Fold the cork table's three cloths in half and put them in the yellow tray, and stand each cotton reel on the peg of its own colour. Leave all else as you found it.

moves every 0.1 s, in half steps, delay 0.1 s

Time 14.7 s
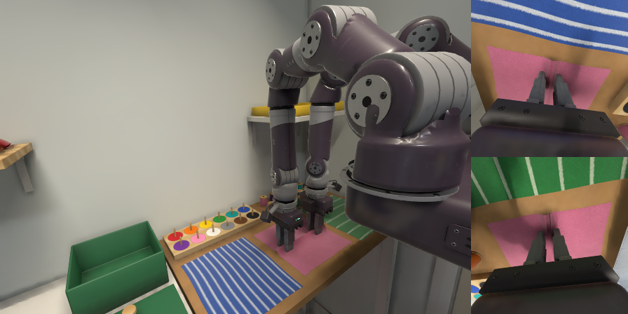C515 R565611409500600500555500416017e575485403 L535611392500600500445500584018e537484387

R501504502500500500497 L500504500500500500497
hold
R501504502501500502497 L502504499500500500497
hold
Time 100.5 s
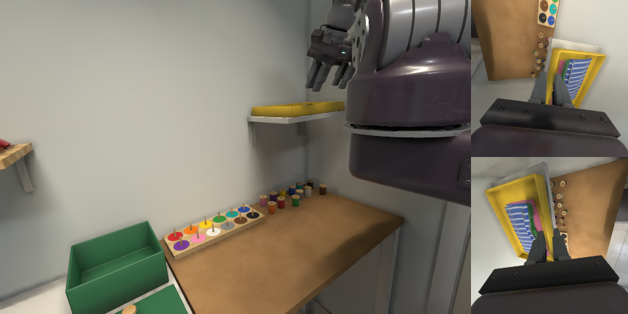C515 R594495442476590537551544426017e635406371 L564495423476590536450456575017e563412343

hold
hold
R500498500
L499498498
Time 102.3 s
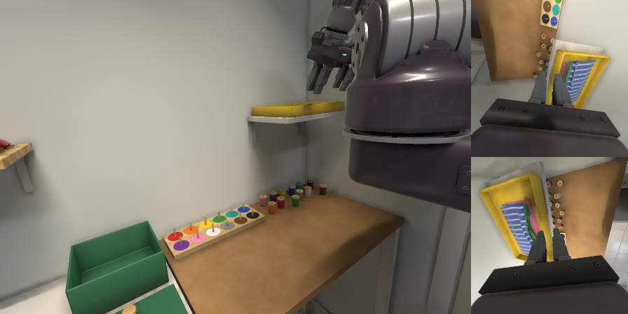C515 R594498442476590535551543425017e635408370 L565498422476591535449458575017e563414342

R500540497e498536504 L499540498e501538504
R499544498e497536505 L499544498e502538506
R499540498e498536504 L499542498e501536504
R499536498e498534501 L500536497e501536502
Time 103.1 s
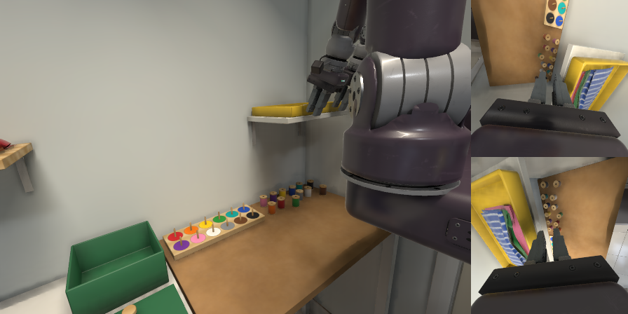C515 R594514442476590535551543425017e635423371 L565514422476591535449457575017e563429343

R499534498e500534500 L499534498e500534500
R499532498e500534500 L499532498e500534500
R500532497e500534500 L500532497e500534500
R500530497e502534499 L500530497e500534500
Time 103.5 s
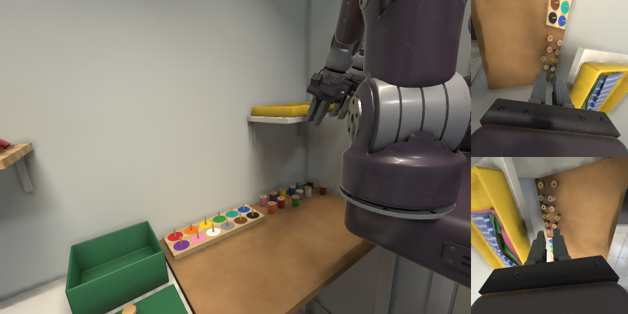C515 R594521442476590535551543425017e635430371 L565521422476591535449457575017e563436343

R500534497e500534500 L500534497e501534502
R499532498e500534500 L499532498e501534502
R499530498e500534500 L499532498e500534500
R499528498e502534499 L499530498e500534500
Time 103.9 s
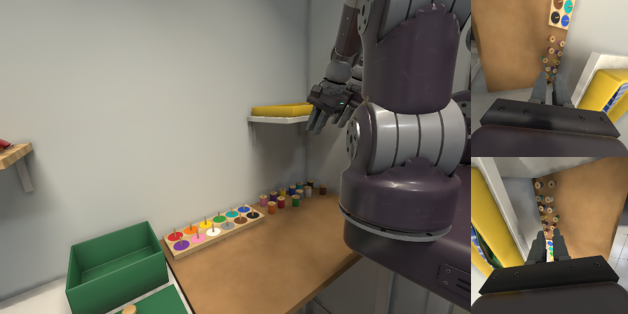C515 R594529442476590535551543425017e635437371 L565529422476591535449457575017e563444343

R499534498e498534501 L500532497e501534502
R499534498e498534501 L500534497e501534502
R500532497e500534500 L499532498e500534500
R502530499e502534499 L499530498e500534500
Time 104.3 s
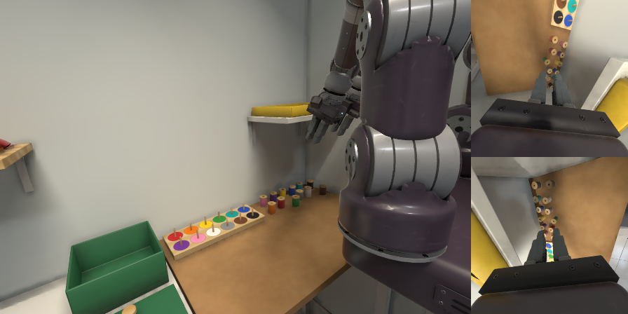C515 R594536442476590535551543425017e635444371 L565536422476591535449457575017e563451343

R502530499e502534499 L499530498e500534500
R499534498e498534501 L500534497e501536502
R499534498e500534500 L500534497e501536502
R499534498e500536500 L500536500e501536502
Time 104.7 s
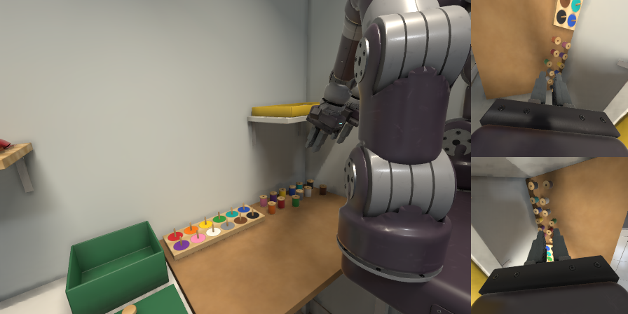C515 R594543442476590535551543425017e635451371 L565543422476591535449458575017e563458342

R499532498e502536499 L499532498e501536502
R499534498e500536500 L499534498e500536500
R500536497e500536500 L500536497e501536502
R500532497e500534500 L499534498e500536500
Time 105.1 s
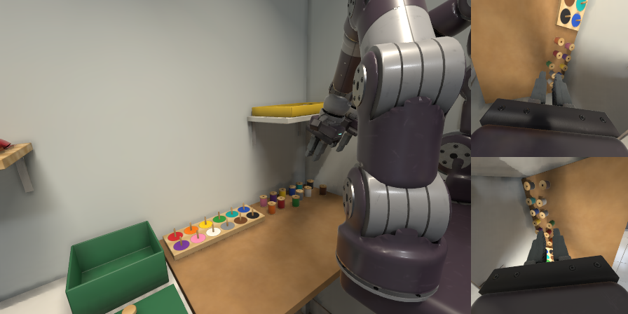C515 R594550442476590535551543425017e635459371 L565550422476591535449458575017e563465342

R499532498e500532500 L499532498e500534500
R499530498e500534500 L499530498e500534500
R500532500e502534499 L502530499e500534500
R502532499e502534499 L502532499e500534500
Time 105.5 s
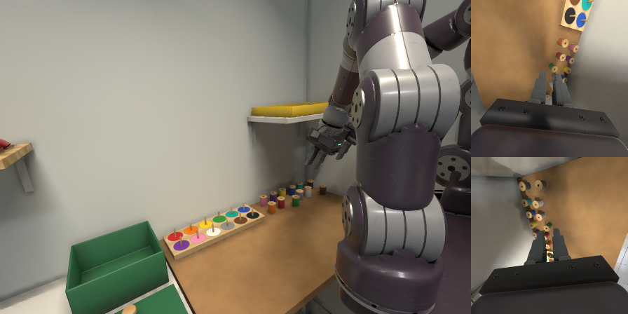C515 R594558442476590535551543425017e635466371 L564558422476591535449457575017e563473343

R500534497e500534500 L500536497e501534502
R499532498e500534500 L499534498e501534502
R499534498e498534501 L499534498e500534500
R499532498e500534500 L499530498e500534500
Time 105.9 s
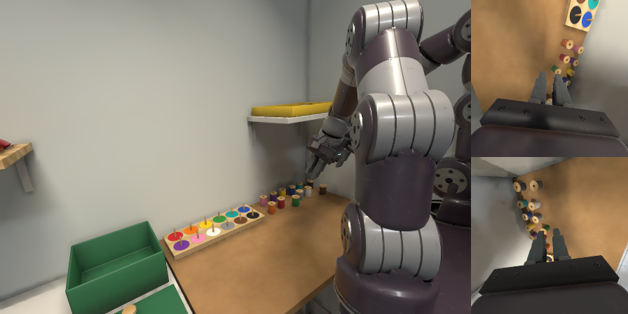C515 R594565442476590535551543425017e635474371 L565565422476591535449457575017e563480343

R499532498e500534500 L499532498e500534500
R500530497e502534499 L499532498e500534500
R500532497e500534500 L500532497e500534500
R500532500e500534500 L500532497e500534500
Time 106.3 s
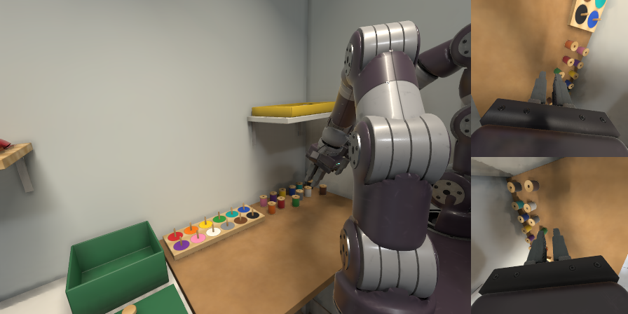C515 R594572442476590535551543425017e635481371 L564572422476591535449457575017e563487343

R500532500e500534500 L500532500e500536500
R499528498e500534497 L500528500e500534500
R500524497e503534495 L499522498e500532497
R500516497e503526495 L500516497e500524497
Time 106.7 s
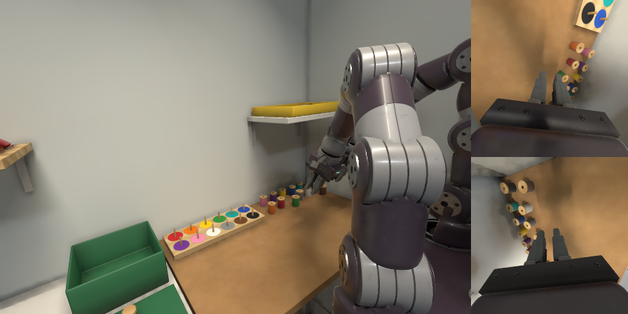C515 R594579442476590535551543425017e635488371 L565579422476591535449457575017e563495342

Re503516497 Le499514498
hold
L499500498
hold
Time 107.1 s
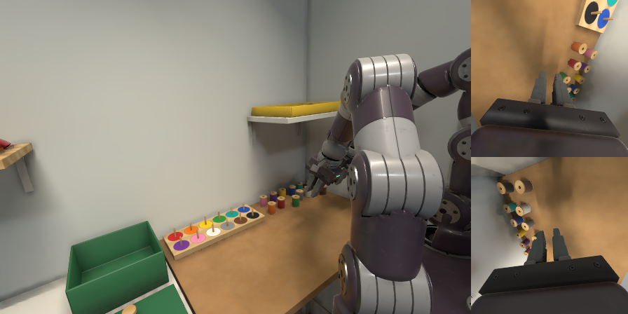C515 R594581441476590535551543425017e636492370 L565581422476591535449458575017e563498342

hold
R500500500500502500527 L499500498500498500527
R502500499498506501500 L496502501503492497500
R504500499495514504500 L490504503506486495500
R507500499494522508500 L484506503509480492500
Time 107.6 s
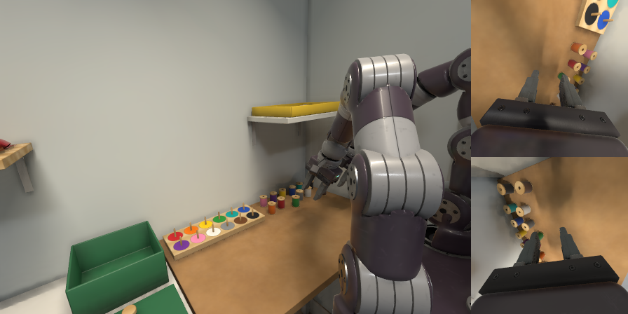C515 R594581442476591535549543424044e636492370 L564581422476590535447457574044e563498342

R510498499492528509500 L480508504509474489500
R512498498492530509500 L477508504509470489500
R510498499489530509500 L478508505511470491500
R510500499489530509500 L478508505512470490500
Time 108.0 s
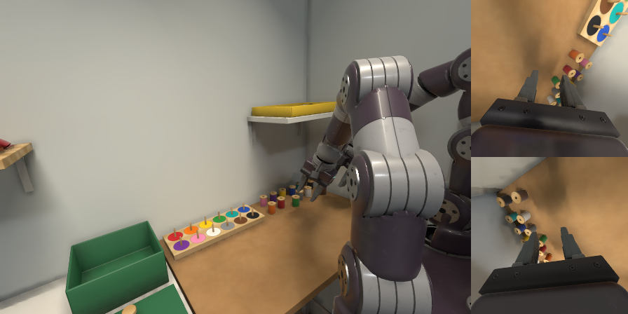C515 R596581442477591535531541414044e636492369 L560583423476590537432457560044e562498342

R510500499492530509500 L478510505512470490500
R512498498492530509500 L479510503512472490500
R512498498491530511500 L480508504512472490500
R510498499489530509500 L477508504512470490500
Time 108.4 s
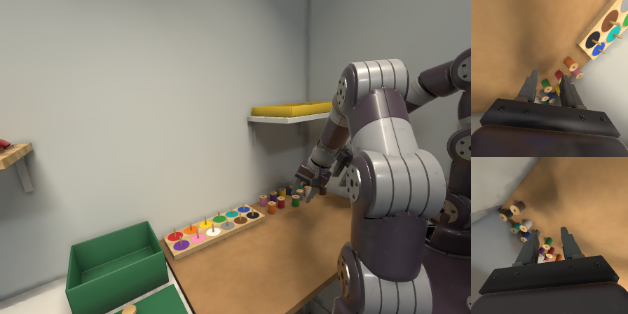C515 R598581442478592533508536407044e636492369 L556585425474588539418459540044e561499343

R510498499491530508500 L478508505512470490500
R510498499492530509500 L480508507512470490500
R510500499492530509500 L479508510511472488500
R510500499492530509500 L481510511511472488500
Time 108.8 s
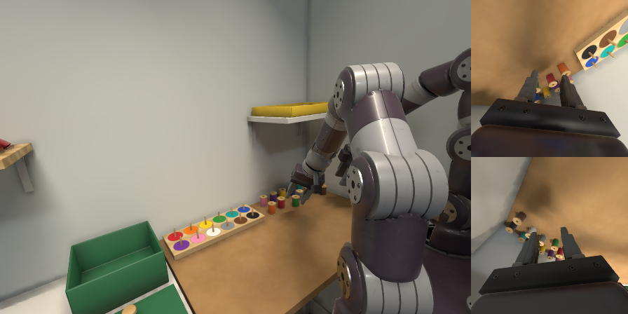C515 R600581442479593532485529406044e636492369 L551587426472587541409463517044e560500344

R510500499492530509500 L480512514511472488500
R510498499492530509500 L482512516514472488500
R511498501492530509500 L482512516514472488500
R510498502492532509500 L482512516512472487500
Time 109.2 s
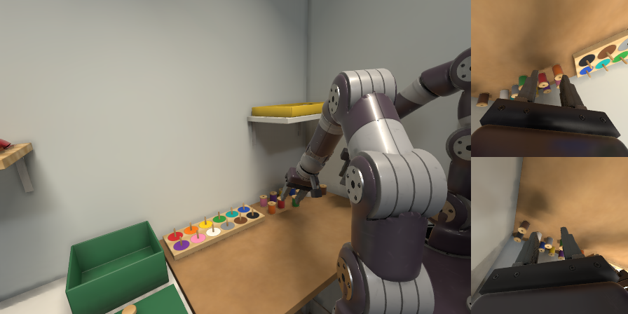C515 R603581442480593531462521410044e636492369 L547590429472586542404471494044e559502347

R508500501492532509500 L483512517512472487500
R510500499492530509500 L483512517512472487500
R510498499492530509500 L482512516512472487500
R510498499492530509500 L480512517514472488500
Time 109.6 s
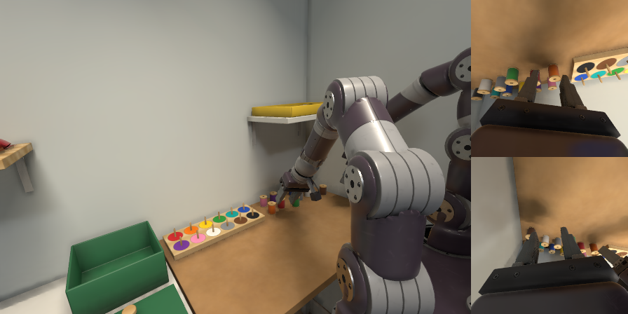C515 R605581443480593530441513420044e636492369 L543593433471585544406482472044e558505351

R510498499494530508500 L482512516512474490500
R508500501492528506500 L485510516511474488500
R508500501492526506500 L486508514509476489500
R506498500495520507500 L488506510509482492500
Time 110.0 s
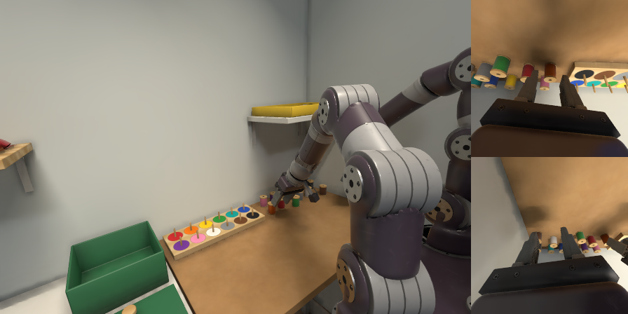C515 R607581443481594529424505435044e636492369 L539596437469584545412494452044e557508354

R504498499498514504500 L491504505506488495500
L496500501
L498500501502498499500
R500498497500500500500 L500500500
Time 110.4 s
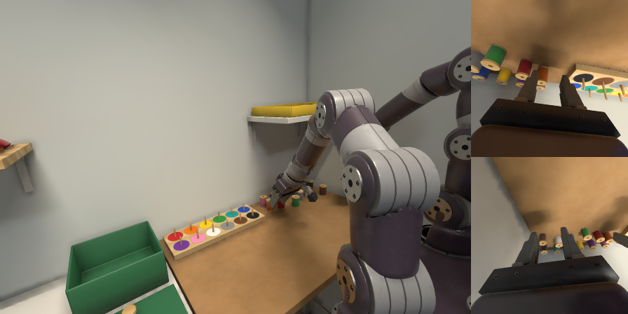C515 R608581443481594529417501444044e635492370 L537597439468583545417499444044e556510356

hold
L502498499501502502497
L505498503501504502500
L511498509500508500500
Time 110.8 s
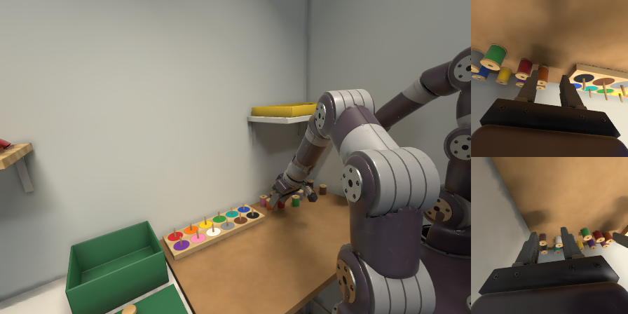C515 R608581443481594529417500444044e636492369 L538597439468583546417500444041e556510356

L517500514500512500500
L521502519500516500500
L524500522500518500500
L524500522500518500497
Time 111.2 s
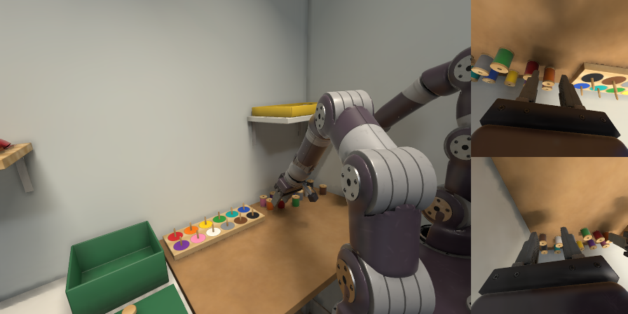C515 R608581443481594529417500444044e636492369 L541598442472583548413499451041e557510357

L522500520502516499500
L520500517502514499500
L516498513500512500500
L512498508500508500500
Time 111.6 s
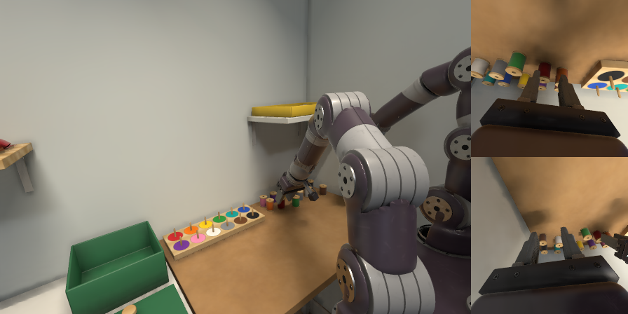C515 R608581443481594529417500444044e636492369 L546598447478583551408500461038e557511360

L505498503502504499500
L501498502502502499500
R499498498 L499498498
hold
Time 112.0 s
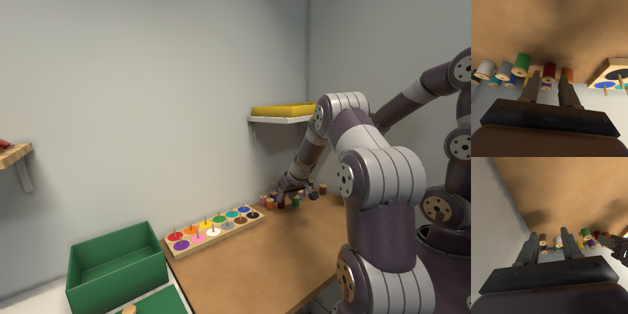C515 R608581443481594528417500444044e636492369 L547598448480583552406500465038e558511361

hold
hold
L498504501
L497508505
L496514511
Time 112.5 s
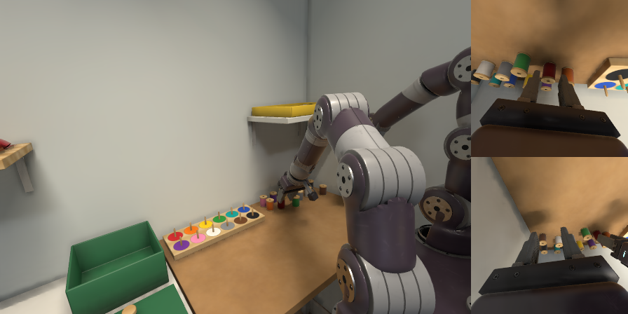C515 R608581443481594528417500444044e636492370 L547599449481583552406500465038e557511361

L496516514
L493518514
L493516514
L495516512
